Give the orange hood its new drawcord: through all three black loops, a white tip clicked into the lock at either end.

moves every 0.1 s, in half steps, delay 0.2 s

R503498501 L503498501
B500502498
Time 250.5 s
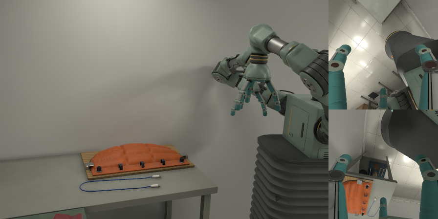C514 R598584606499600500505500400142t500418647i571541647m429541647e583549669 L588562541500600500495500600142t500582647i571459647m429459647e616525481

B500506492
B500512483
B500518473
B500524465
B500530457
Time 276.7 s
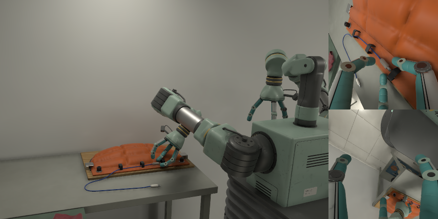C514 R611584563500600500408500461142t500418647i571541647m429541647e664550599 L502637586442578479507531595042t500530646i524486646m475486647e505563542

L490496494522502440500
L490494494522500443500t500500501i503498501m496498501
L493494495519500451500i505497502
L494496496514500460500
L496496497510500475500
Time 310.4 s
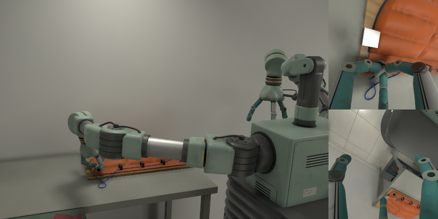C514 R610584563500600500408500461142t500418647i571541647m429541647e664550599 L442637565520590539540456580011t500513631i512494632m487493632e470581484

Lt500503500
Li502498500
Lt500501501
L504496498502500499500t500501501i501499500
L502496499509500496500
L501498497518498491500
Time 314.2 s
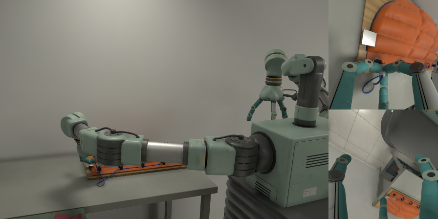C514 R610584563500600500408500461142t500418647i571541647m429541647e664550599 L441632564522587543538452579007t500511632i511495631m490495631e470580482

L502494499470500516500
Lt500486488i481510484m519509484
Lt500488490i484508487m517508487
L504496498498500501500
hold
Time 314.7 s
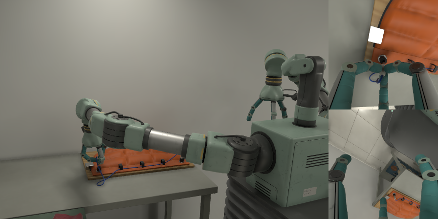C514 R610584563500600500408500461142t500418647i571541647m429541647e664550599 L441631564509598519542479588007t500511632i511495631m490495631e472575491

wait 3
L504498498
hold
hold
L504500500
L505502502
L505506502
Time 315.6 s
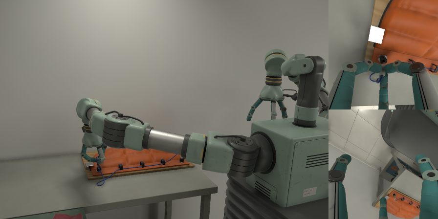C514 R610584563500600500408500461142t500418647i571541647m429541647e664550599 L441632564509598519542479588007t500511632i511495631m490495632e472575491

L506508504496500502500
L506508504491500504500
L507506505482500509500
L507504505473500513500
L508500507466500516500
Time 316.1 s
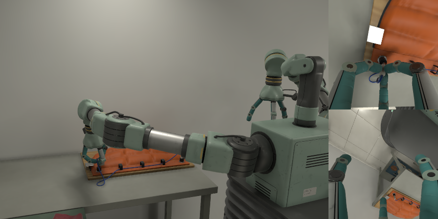C514 R610584563500600500408500461142t500418647i571541647m429541647e664550599 L441634564507599515542483589007t500511632i511495631m490495632e472575494

L508500507461500516500t500487489i481510485m519508485
L508502507463500515500t500485487i479511482m521509482
L507504505472500511500t500483485i477512479m523511479
L505506502m523511480
L504506498t500484486
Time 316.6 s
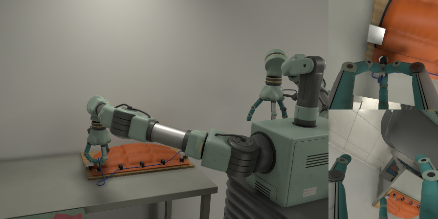C514 R610584563500600500408500461142t500418647i571541647m429541647e664550599 L442635566497600493543508590007t500510631i511494632m490495631e477572507

L503506496
hold
hold
hold
L504506498
L504508498t500481483i474514473m526513474
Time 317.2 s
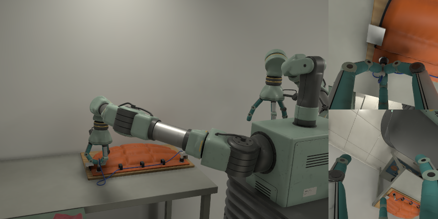C514 R610584563500600500408500461142t500418647i571541647m429541647e664549599 L442635566496599490543511590007t500510631i511494632m490495632e478572510

L504514498t500481482i473515472m526513473
L503518496m527513473
L503524496
L503526496
L503528496t500481483
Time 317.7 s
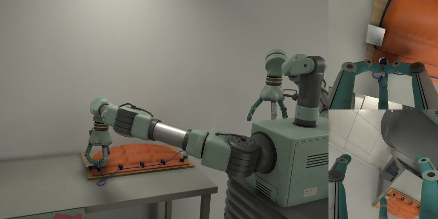C514 R610584563500600500408500461142t500418647i571541647m429541647e664550599 L442637566496599490543511590007t500510631i511494631m490494631e478573510

L503534496i473515472m526515472
L503536496
L503538496
L503538496
hold
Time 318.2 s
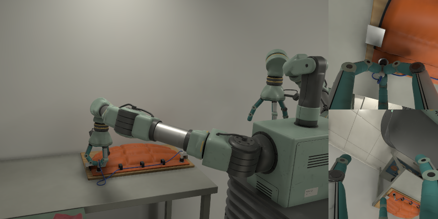C514 R611583563500600500408500461142t500418647i571541647m429541647e664550599 L442637566495599491542510590007t500509630i511493631m490494630e478573510

Lt500482486m526516474
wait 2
L503524496
L503512496
L504502498
L504496498
L505494497
L505494497
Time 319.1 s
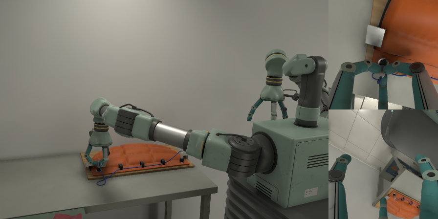C514 R610584563500600500408500461142t500418647i571541647m429541647e664550599 L442637566496599490542511590007t500509630i511493631m490494631e478573510

hold
Lt500481483m526515471
hold
hold
L504498500t500484486i476514476m524513476
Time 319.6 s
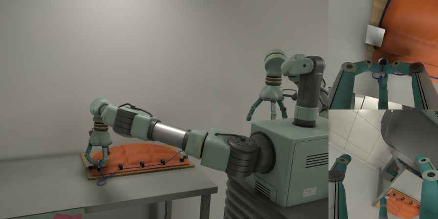C514 R610583563500600500408500461142t500418647i571541647m429541647e664549599 L442637566496599490543511590007t500509631i511494632m490494631e478572510

L504502500t500489491i482510485m517510485
Lt500496497i493504496m507504496
Lt500501500i500500501m500500501
Lt500502500i502499500m498499500
Lt500504500i503498500m497498500
Lt500505500i503498500m497498500
Lt500508501i506496500m493496500
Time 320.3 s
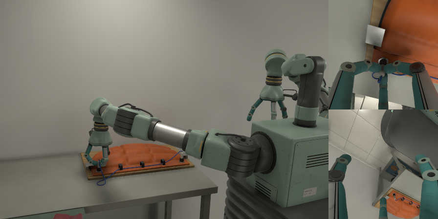C514 R610584563500600500408500461142t500418647i571541647m429541647e664550599 L442637566496599490543511590010t500511631i513493632m488494632e478573510

Lt500507501m495497500
Lt500505501i503498500
L503496496m499499501
L503492496
L503468496
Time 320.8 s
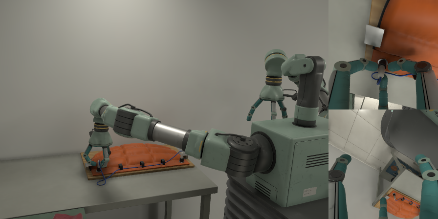C514 R610583563500600500408500461142t500418647i571541647m429541647e664549599 L442637566496599490543511590025t500520632i518489632m482490632e478573510

L505440496t500504500i503498500m496498500
L507410488t500512501i510494502m489494501
L513394476t500515507i517490512m482490511
L518382458t500518513i515491513m484491513
L521380448i511494510
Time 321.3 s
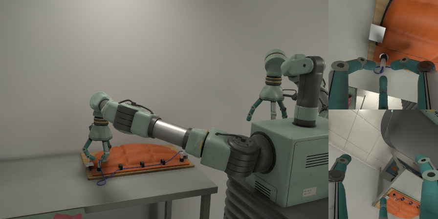C514 R610584563500600500408500461142t500418647i571541647m429541647e664549599 L443627565496599490543511590046t500531634i527484636m473485636e478567508

L518408454
L514444469500500500500i501500501
hold
hold
hold
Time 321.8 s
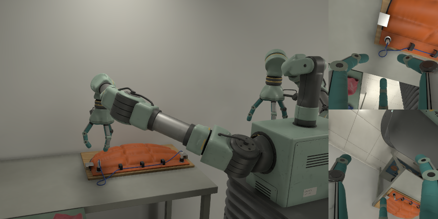C514 R610583563500600500408500461142t500418647i571541647m429541647e664550599 L445611557496599490543511590070t500543646i537478646m462479646e478558499

hold
hold
hold
hold
hold
hold
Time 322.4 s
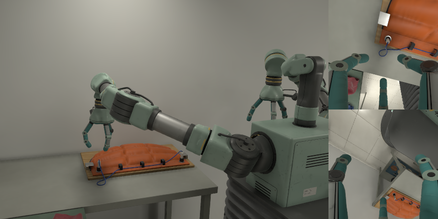C514 R610584563500600500408500461142t500418647i571541647m429541647e664550599 L445611557496599490543511590070t500543646i537479646m462479646e478558499

hold
hold
hold
hold
hold
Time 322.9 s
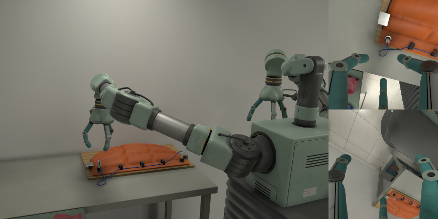C514 R610584563500600500408500461142t500418647i571541647m429541647e664550599 L445611557496599490543511590070t500543646i537479646m462479646e478558499

done
